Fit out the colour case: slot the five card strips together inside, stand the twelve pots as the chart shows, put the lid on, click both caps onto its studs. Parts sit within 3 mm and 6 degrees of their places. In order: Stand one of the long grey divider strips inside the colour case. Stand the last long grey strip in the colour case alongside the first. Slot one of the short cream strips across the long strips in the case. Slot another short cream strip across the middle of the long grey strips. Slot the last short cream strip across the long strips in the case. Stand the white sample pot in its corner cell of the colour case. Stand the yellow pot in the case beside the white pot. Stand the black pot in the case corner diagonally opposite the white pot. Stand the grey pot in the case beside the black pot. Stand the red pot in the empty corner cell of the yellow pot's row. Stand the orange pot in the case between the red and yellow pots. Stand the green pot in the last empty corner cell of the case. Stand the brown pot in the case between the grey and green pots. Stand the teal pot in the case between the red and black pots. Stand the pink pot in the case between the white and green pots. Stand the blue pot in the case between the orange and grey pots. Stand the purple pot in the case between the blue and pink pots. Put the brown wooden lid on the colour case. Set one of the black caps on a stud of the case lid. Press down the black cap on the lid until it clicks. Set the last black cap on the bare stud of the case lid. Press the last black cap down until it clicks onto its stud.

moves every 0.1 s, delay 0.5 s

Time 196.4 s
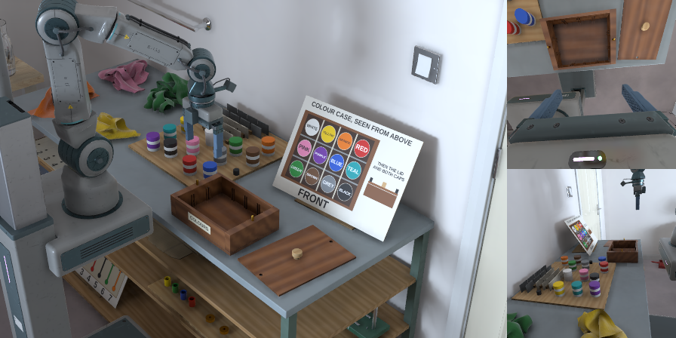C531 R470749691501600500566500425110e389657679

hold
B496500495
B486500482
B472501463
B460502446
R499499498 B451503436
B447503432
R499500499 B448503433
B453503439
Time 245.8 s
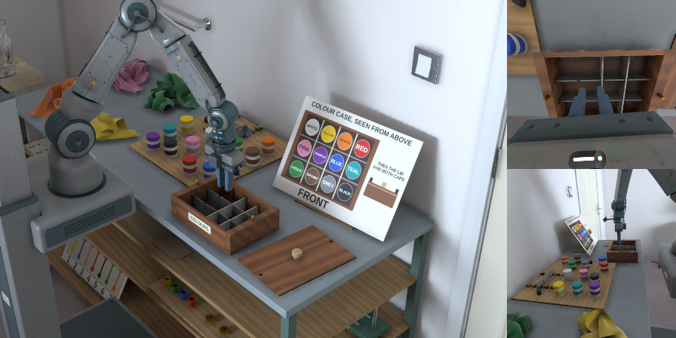C531 R482799726501600500577499436020e426674741

R501500553501480500500
R501500554501480500500e497508521
R501500554500481500500e497510522
R501500554500481500500e499511521
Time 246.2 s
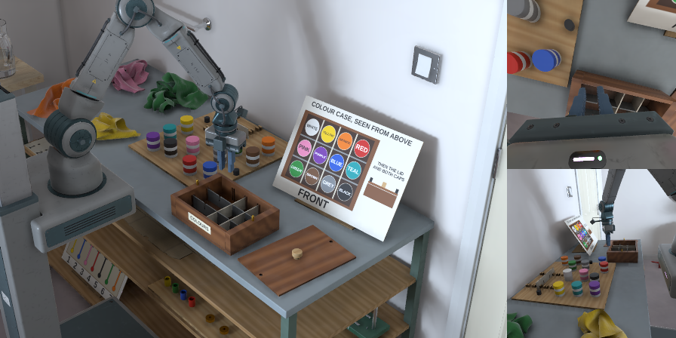C531 R483799749501600500591499459020e423675749

R501500553500481500500
R501500552500481500500
R501500553500481500500
R501500554500481500500
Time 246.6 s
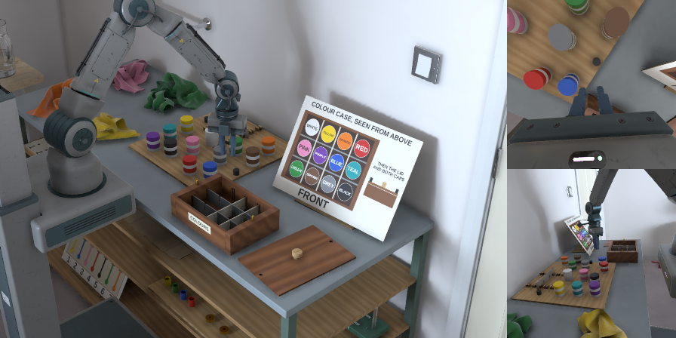C531 R483799772501600500599499487020e421678757

R501500553500481500500
R501500553501481500500
R501500553501481500500
R502500553500481500500
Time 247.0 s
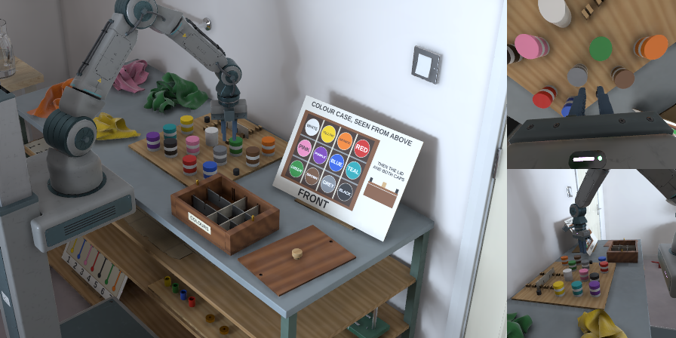C531 R483799795500600500599500516020e421684766

R502501554500481500500
R501503554500483500500e505534523
R500505551501486500500e504536523
R500510540501491500500
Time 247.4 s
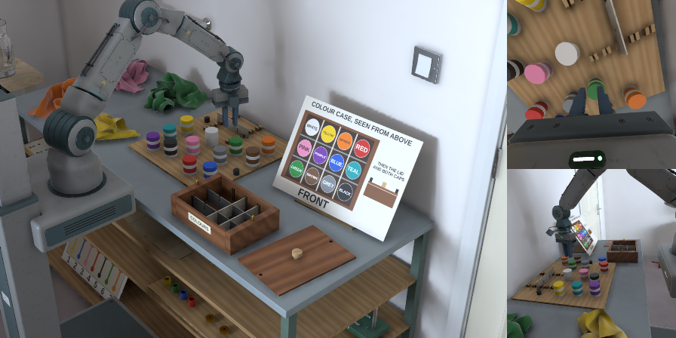C531 R483799817500600500591500543020e423692774

R501513526500496500500
R501510512
hold
hold
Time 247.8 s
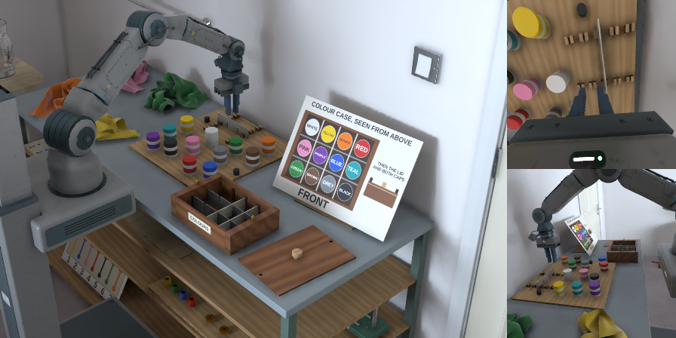C531 R483800840500600500577500564020e426706783

hold
R501509500
R500518500501500500500
R500526499
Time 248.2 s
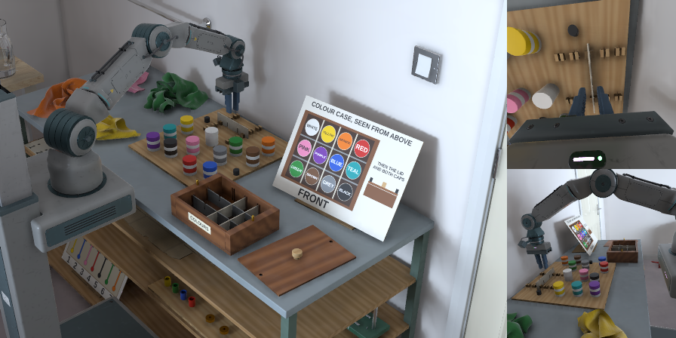C531 R483804847500600499575501566020e427714787

R500528499
R500523500
R500516500
R500507500
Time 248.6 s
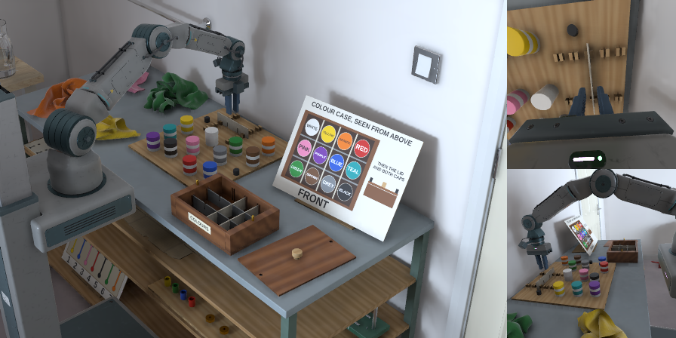C531 R484806847500600500575500566020e427715787

hold
hold
R500500500500500500480
hold
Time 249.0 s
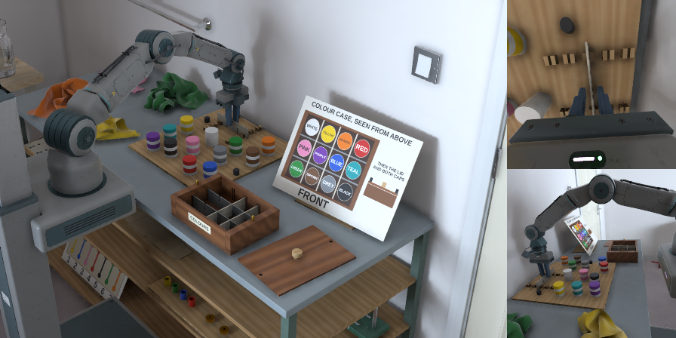C531 R484816847500600500575500566020e429720788

hold
hold
R500492500
R500479500
R500465498
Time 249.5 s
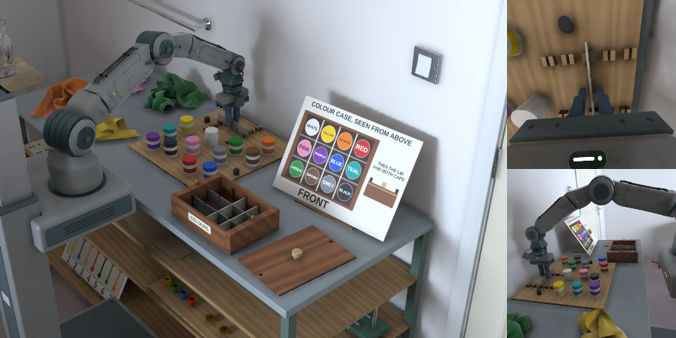C531 R484818847500600500575500566019e429721788

R500454494
R499454483500504500500
R497463469500510499500
R496478458500515499500
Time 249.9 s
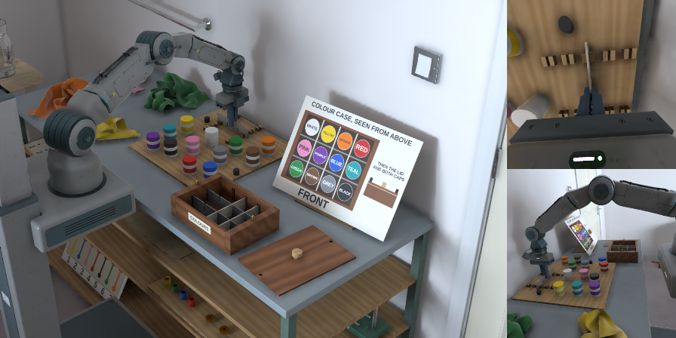C531 R484815847500600500575500566002e429719788

R495490454500517500500e486465482
R496498453500518500500
R496500454500518500500
R496500454501518500500
